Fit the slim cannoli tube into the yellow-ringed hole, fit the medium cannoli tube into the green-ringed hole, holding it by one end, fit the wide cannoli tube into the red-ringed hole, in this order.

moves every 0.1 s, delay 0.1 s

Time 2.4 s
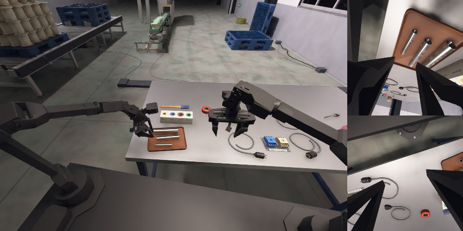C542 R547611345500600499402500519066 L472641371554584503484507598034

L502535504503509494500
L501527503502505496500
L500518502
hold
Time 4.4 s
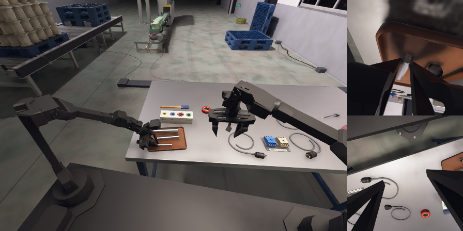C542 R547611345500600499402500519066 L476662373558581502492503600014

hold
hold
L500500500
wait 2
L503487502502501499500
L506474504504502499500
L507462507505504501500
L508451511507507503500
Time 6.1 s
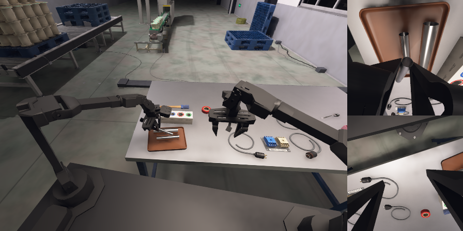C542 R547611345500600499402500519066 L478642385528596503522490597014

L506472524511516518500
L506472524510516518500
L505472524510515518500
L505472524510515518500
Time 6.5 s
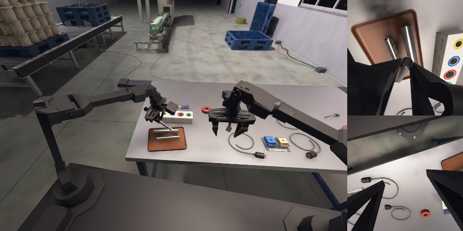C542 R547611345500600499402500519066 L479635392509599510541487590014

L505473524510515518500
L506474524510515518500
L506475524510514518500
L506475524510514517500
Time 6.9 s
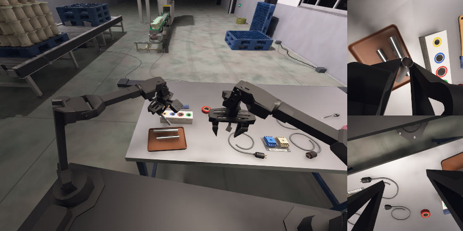C542 R547611345500600499402500519066 L480629399491598519558489581014

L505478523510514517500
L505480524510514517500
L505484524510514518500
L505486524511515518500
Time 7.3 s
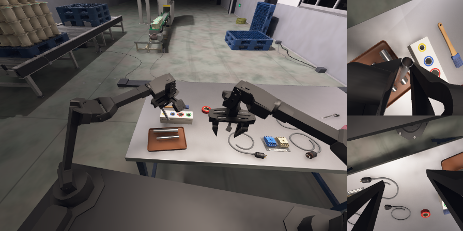C542 R547611345500600499402500519066 L481624406476592531571495570014

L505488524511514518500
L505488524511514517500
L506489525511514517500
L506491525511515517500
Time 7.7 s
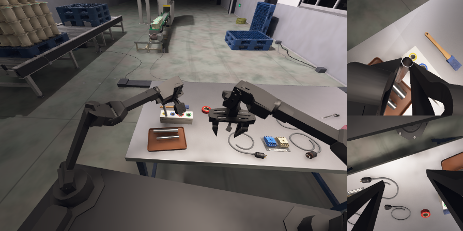C542 R548611345500600499402500519066 L482623414465583544582504557014

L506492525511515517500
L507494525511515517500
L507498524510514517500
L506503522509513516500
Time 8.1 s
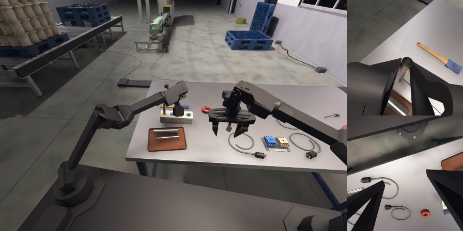C542 R548611345500600499402500519066 L484624421458570557588517545014

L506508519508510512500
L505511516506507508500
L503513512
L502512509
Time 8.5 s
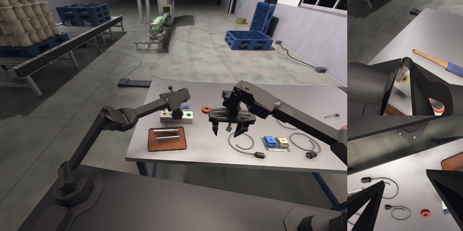C542 R548611345500600499402500519066 L485628426456562565589524538014

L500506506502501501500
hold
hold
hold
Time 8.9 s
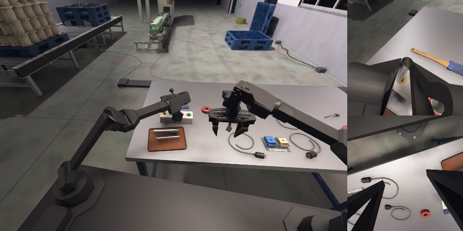C542 R548611345500600499402500519066 L485631427455561566589525538014

L498491503503500498500
L497490504504500497500
L497499505504500498500
L497505506503500499500
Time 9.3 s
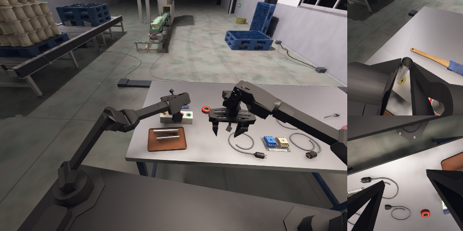C542 R548611345500600499402500519066 L485633428456560566589524538014

L500503506503500499500
L502499506503500498500
L503498505503499498500
L502496504504497497500
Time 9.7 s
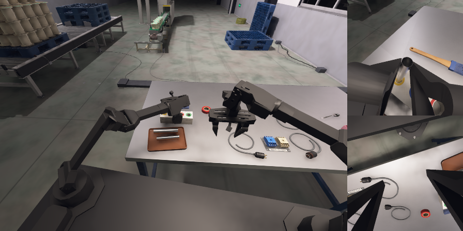C542 R548611345500600499402500519066 L485636428456560567589524538014

L498496502506492494500
L493498499508487492500
L491499496510483489500
L490499495511482488500
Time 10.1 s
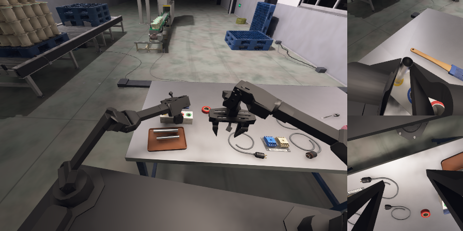C542 R548611345500600499402500519066 L484636428452559566586515549014

L490501493510481488500
L491503493509483488500
L494506494506488491500
L496507496504493494500
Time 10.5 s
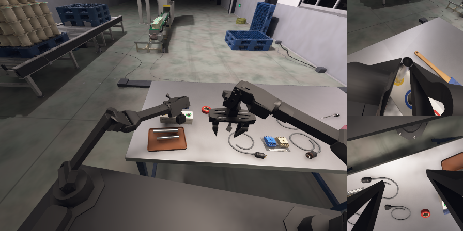C542 R548611345500600499402500519066 L481638426448559562576500565014

hold
L499499500
hold
hold
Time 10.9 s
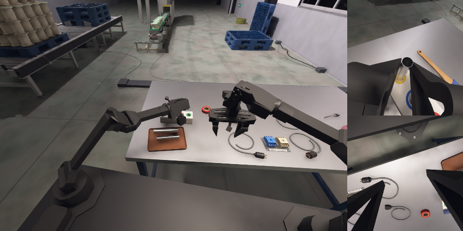C542 R548611345500600499402500519066 L481640426447559561574497567014

L500500501
L501505501502500499500
L501510500
L501513500502501500500
L501511500502501500500
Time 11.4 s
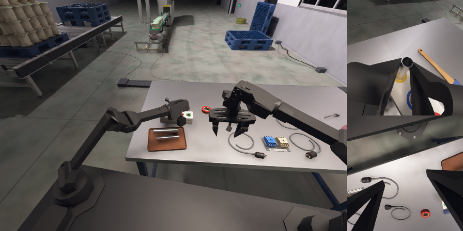C542 R548611345500600499402500519066 L481643426447559561574497567014

L501508500
L501503500
hold
hold
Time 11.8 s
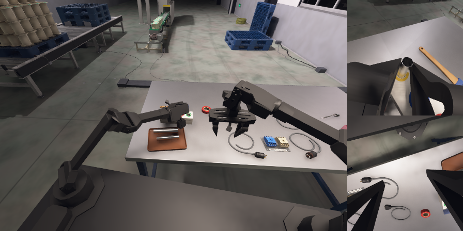C542 R548611345500600500402500519066 L481645426447557562574496567014

L501500500500500499515
hold
hold
hold
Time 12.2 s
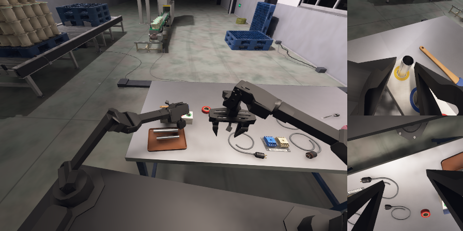C542 R548611345500600500402500519066 L481646426447558562574497567029

L501496501
hold
hold
L502492500
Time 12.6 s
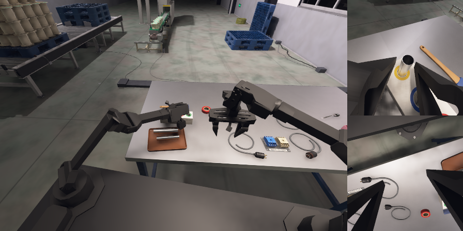C542 R548611345500600500402500519066 L481647426447558562574497567029

L505475498502500496500
L508456494503500493500
L510447488503498489500
L510443483502497486503
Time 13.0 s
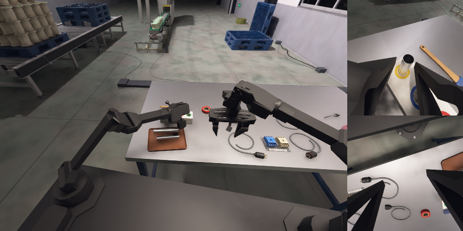C542 R548611345500600500402500519066 L482645424447559561574497567029

L505448479500494482500
L499459477498492480500
L494468476496491478500
L491475474495490477503
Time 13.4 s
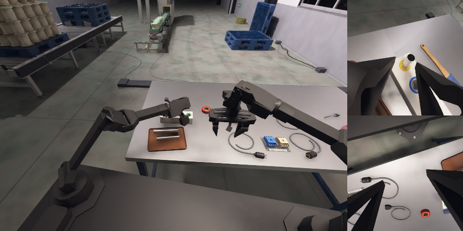C542 R548611345500600500402500519066 L483639417453569554568489573032

L491477475494490475500
L491477476494489474500
L492478477494490474500
L492479478494489474504
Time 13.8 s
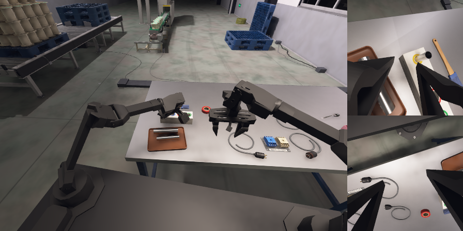C542 R548611345500600500402500519066 L480639409464583542556483581035

L493481478495489474500
L493481479495489474500
L493482479495489474500
L493482480494490475503
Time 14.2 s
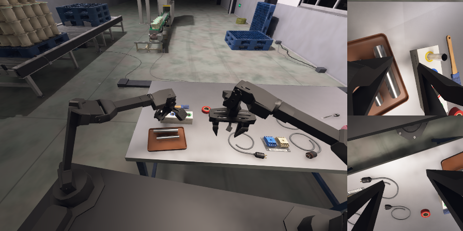C542 R548611345500600500402500519066 L478639402480593531541479589039

L494484480494489475500
L495485481494489475500
L495486482495489474500
L495487483495489474500
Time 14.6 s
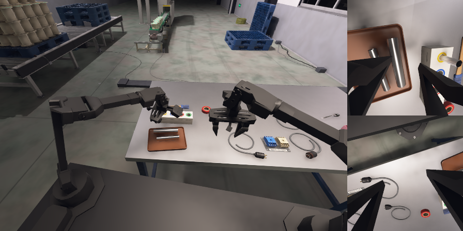C542 R548611345500600500402500519066 L477641396498598521526480595042

L495487484495489475500
L495488484495489475500
L496489484495489475500
L496490485495489475500
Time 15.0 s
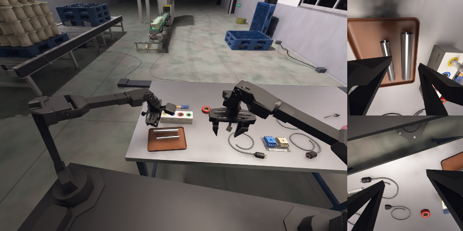C542 R548611345500600500402500519066 L475642391519597513510485598042

L497491486495489475500
L497492487494489476500
L497494489495489476500
L497497490495488477500
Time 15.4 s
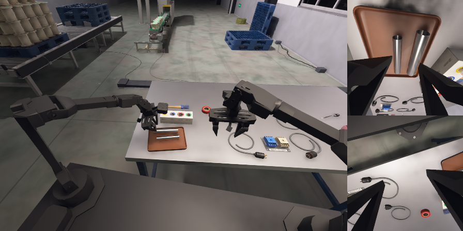C542 R548611345500600500402500519066 L474644386540592508497493600042

L497506493495488479500
L497514495495489483500
L498515498496492487500
L498512500498494491500
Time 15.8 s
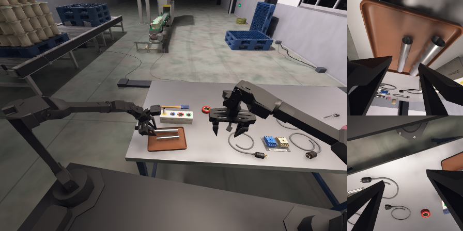C542 R548611345500600500402500519066 L473649383555583507487501599042

L499509501
L499506502499497498500
hold
hold
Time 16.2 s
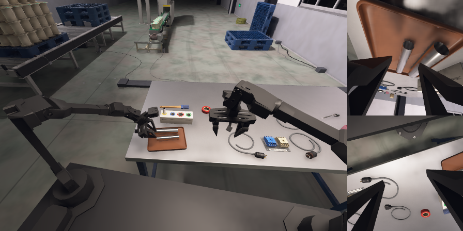C542 R548611345500600500402500519066 L473652383558581507484503599042

L507502504500499498496
L514506506501499498494
L516516504501499499500
L515523502500499499500
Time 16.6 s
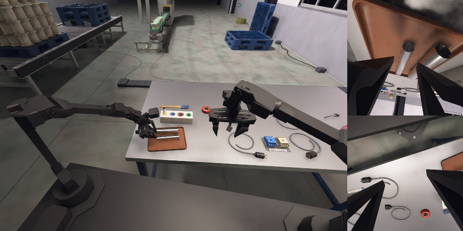C542 R548611345500600500402500519066 L475655384558581507483503599036

L510523501
L505519501500499500500
L502512500
hold
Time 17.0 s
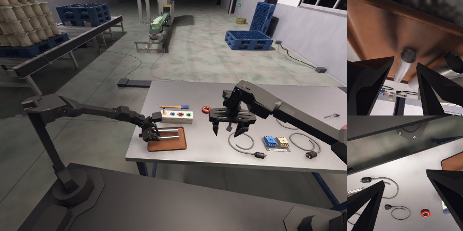C542 R548611345500600500402500519066 L477661384558581507483504598036

hold
hold
L501500500500500499464
hold
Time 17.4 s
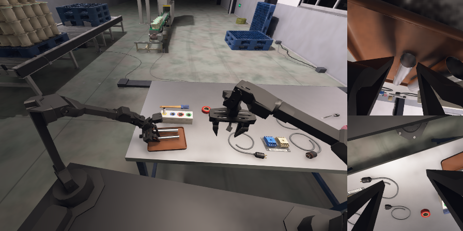C542 R548611345500600500402500519066 L477662384558581507483504598021

hold
hold
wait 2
L502486502502500499500
L505472505504501498500
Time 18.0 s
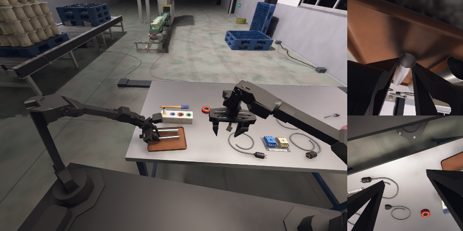C542 R548611345500600500402500519066 L477662384558581507483504598021

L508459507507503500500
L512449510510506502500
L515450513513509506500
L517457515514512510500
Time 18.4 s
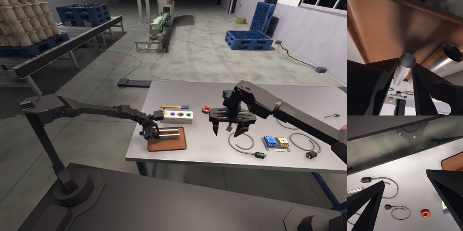C542 R548611345500600500402500519066 L479655385554584508486499599021

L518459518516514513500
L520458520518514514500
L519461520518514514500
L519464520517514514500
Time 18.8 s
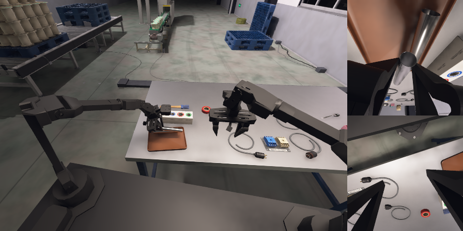C542 R548611345500600500402500519066 L483645390542589515502483598021

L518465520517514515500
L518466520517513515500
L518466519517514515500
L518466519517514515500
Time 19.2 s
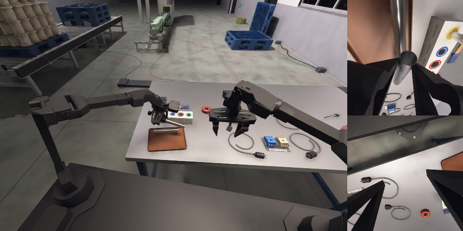C542 R548611345500600500402500519066 L488636396529592525520468593021

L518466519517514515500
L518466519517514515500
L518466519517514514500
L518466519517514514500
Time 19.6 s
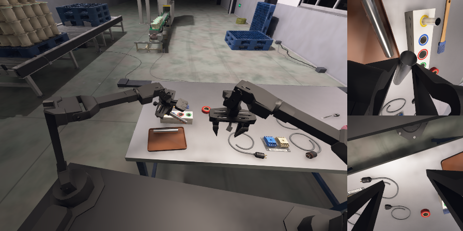C542 R548611345500600500402500519066 L493628402518591537540459582021

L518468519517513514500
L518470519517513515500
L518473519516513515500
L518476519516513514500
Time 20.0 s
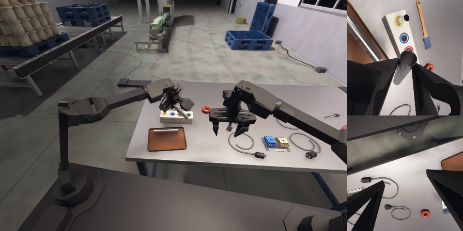C542 R548611345500600500402500519066 L498621407509586549559455567021

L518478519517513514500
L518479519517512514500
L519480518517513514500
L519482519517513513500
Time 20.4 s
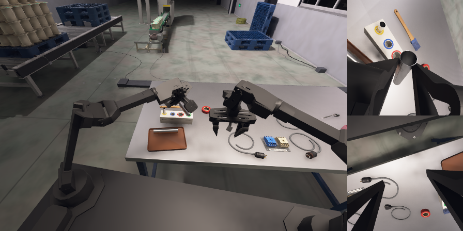C542 R548611345500600500402500519066 L503617413504578562575457550021

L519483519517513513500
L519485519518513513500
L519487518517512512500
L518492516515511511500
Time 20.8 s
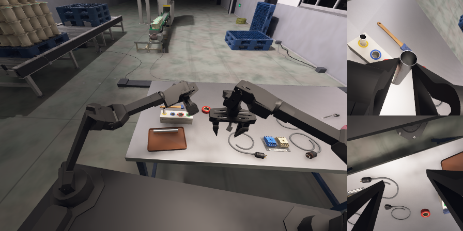C542 R548611345500600500402500519066 L508616419501568574587463532021

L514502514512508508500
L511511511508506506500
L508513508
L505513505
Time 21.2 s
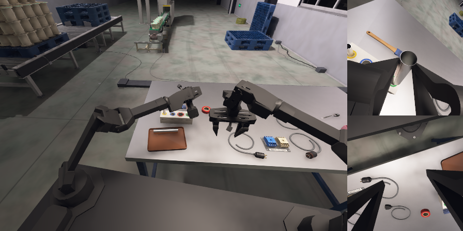C542 R548611345500600500402500519066 L512619422501561579592469523021

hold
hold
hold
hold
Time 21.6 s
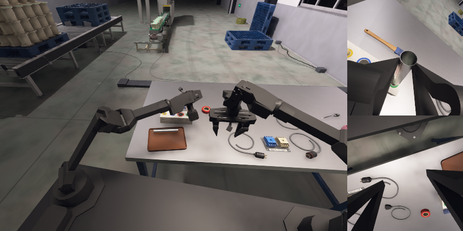C542 R548611345500600500402500519066 L512622423501561579593469522021

L500492500502500498500
L500490500503501497500
L501490499504501496500
L501491499
L500498499503501497500
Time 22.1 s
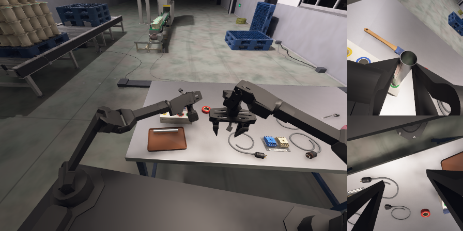C542 R548611345500600500402500519066 L512625423501560580593469522021

L499504500502501499500
L497503501
L496499501501501500500
L499498500501505502500
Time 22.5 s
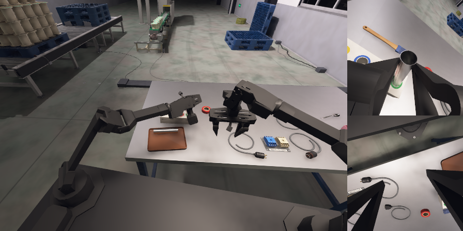C542 R548611345500600500402500519066 L512629424502559581593469521021

L502496500501509506500
L506496500501513510500
L510496499502517512500
L513497497501519513500
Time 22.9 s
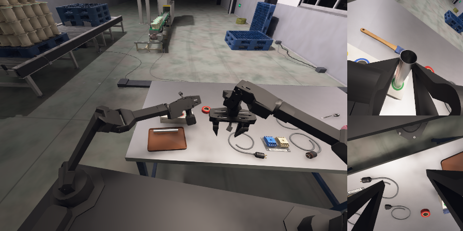C542 R548611345500600500402500519066 L513629424504558581596475512021

L514499496501520513500
L513500495501519513500
L512500495502516511500
L509499497502511507500
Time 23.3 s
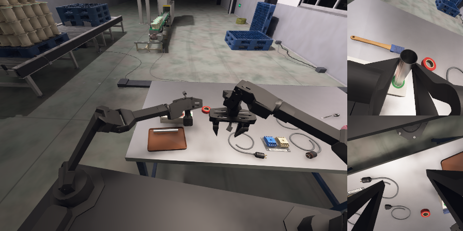C542 R548611345500600500402500519066 L517630423513558580599489492021

L507499498503506504500
L505499499502503501500
hold
hold
